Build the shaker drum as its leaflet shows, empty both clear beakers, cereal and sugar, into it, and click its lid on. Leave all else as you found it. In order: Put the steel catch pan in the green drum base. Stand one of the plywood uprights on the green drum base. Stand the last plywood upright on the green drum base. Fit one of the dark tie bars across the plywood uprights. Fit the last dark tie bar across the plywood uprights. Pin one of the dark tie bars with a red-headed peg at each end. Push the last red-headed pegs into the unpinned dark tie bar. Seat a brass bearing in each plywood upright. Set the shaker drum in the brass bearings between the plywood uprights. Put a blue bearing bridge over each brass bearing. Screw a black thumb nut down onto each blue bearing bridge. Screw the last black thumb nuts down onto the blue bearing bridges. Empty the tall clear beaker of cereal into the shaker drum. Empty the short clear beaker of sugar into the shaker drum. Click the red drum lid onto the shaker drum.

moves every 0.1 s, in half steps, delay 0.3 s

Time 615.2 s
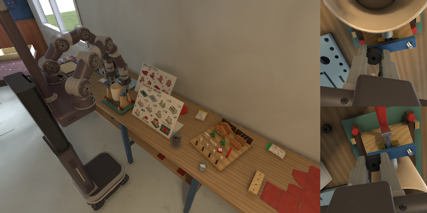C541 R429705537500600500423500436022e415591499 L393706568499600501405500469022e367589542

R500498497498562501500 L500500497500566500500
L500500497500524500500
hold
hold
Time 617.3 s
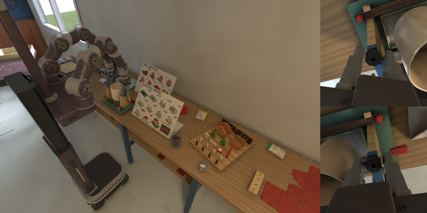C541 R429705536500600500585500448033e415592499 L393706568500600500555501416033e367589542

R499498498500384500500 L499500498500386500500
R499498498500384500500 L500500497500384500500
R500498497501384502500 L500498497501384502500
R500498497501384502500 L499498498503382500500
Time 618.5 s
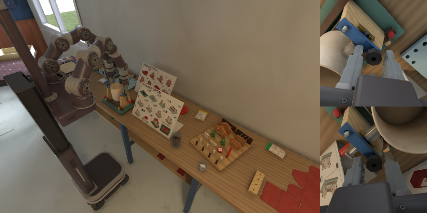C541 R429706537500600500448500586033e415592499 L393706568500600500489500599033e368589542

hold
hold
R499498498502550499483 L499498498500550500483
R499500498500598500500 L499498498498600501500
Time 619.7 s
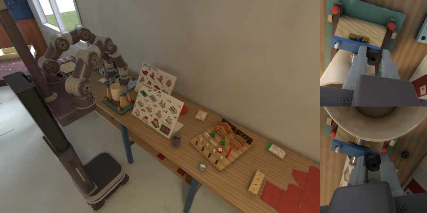C541 R429705537500600500530500596022e415592499 L393706568500600500567500574022e368589542

R500500497500614500500 L499498498497616500500
R500500497500616500500 L499498498497616500500
R499500498500616500500 L499498498498616501500
R500500500500616500500 L499498498498616501500
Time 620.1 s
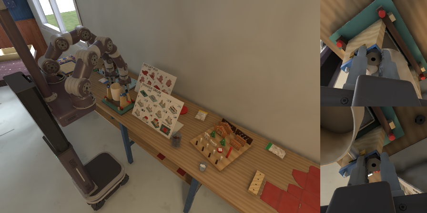C541 R429705536500600500596500527022e415592499 L393706568500600501599501483022e367589542

R500500500500616500500 L502498499498616501500
R502500499500616500500 L502498499498616501500
R502500499500616500500 L499498498498618501500
R502500499500614500500 L499498498497612500500
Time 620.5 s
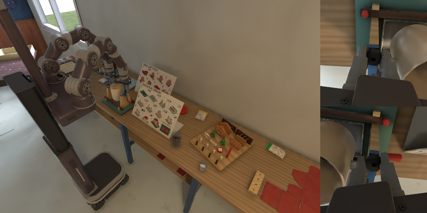C541 R428705536500600500582500443022e415592499 L393706568500600501550501413022e367589542

R499500498500584500500 L499498498498584501500
R499500498500554500500 L500498497498554501500
R500500497500542500500 L500498497500542500500
R500500497500538500500 L500498497500540500500
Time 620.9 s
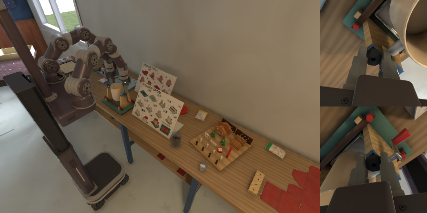C541 R428705536500600500512500401022e414592499 L393706568500600500469500405022e367589542

R500500497498538501500 L500498497498538501500
R500500497498544501500 L500498497498542501500
R500500497500570500500 L500498497498570501500
R500500497500600500500 L500498497498602501500
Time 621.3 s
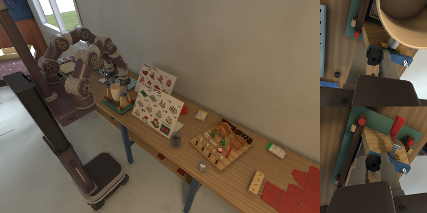C541 R428705537500600500480500402022e415592499 L393706568500600501439500420022e367589542

R500500497500614500500 L499498498497614500500
R499500498500612500500 L499498498497612500500
R499500498500582500500 L500498497498582501500
R500500497500554500500 L500498497500554500500
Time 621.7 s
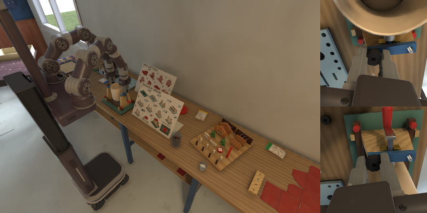C541 R429706537500600501436500423022e415592498 L393706568499600501409500458022e368589542

R500500497500542500500 L500498497500542500500
R500500497500538500500 L499498498500538500500
R499500498500538500500 L499498498500538500500
R499500498500536500500 L500498497498536501500
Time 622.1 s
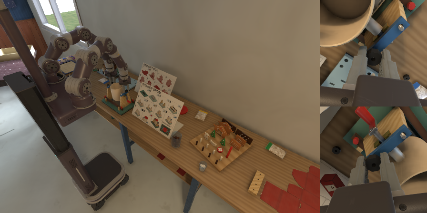C541 R429706537500600500403500478022e415592499 L393706568500600501402500522022e367589542

R499500496500520500500 L500498497498522501500
R499500496500506500500
L497498497500500500500
hold
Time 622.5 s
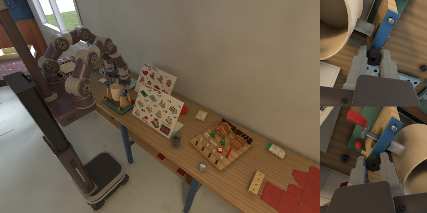C541 R429706537500600500400500508022e415592498 L393706568499600500414499551022e368590542

hold
R497500497500450500511 L499498498500450500511
R497500497500402500500 L499498498501400502500
R499500498500384500500 L500498497501384502500
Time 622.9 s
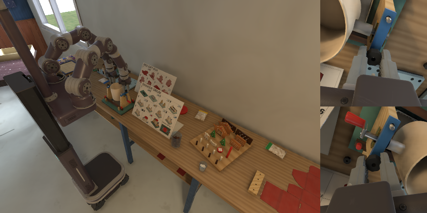C541 R429706537500600500400500510022e415592498 L393706568500600500414500552022e367589542

R500498497500382500500 L499498496500384500500
R500498497500382500500 L499498498500382500500
R499496498501382502500 L499498498501384502500
R499496498501382502500 L497498497501382502500
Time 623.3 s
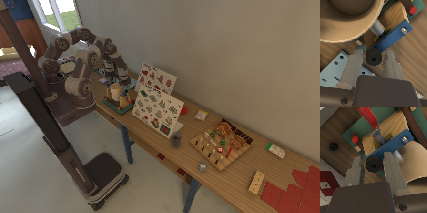C541 R429706537500600500417500444033e414592499 L393706568499600500401499485033e367589542

R500498497500384500500 L499498496503382500500
R500500497500384500500 L500498497503384500500
R500498497500384500500 L499498498500386500500
R500498497500384500500 L499498498500384500500
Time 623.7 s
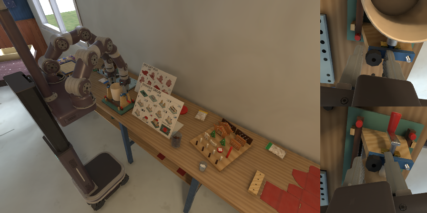C541 R429706536500600500492500400033e415592498 L393706568499600500450500413033e367589542

R499498498500384500500 L499500498502382499500
R499498498500382500500 L500498497503382500500
R500498497500382500500 L500498497501384502500
R500498497500384500500 L500498497500386500500
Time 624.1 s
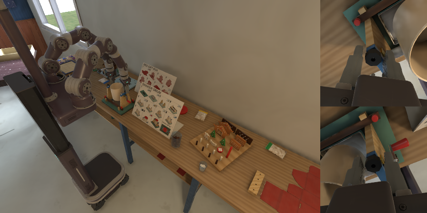C541 R429706536500600500572500430033e415592498 L393706568499600500535500406033e367590542

R500500497501384502500 L499498496502384499500
R499500498501384502500 L499498498502382499500
R499498498500382500500 L499498498500382500500
R499498498502382499500 L500498497500382500500
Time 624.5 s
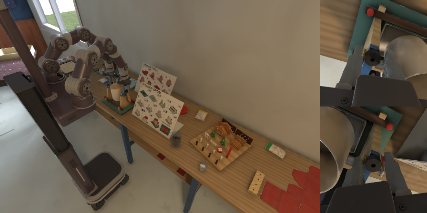C541 R429706536500600500599500512033e415592498 L393706568499600500595501468033e367590542

R499498498502384499500 L500500497503384500500
R500498497500386500500 L499500498503384500500
R500498497500382500500 L499498498500382500500
R499498498500382500500 L500498497500384500500
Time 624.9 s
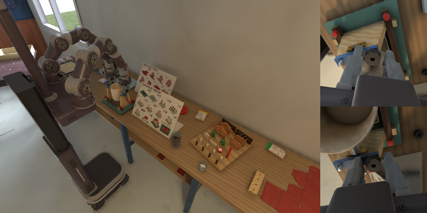C541 R429706537500600500562500579033e415593498 L393706568499600500590501544033e367590542

R499498498500382500500 L500498497503384500500
R499498498501384502500 L499498498503384500500
R499498498501392502500 L497498497500390500500
R500498497502432499500 L499498498500432500500
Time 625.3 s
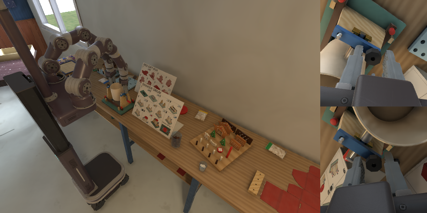C541 R429706537500600500478500598033e414593498 L393706568499600500523500597033e367590542

L499498498500476500500
R499500498500496500500
hold
hold
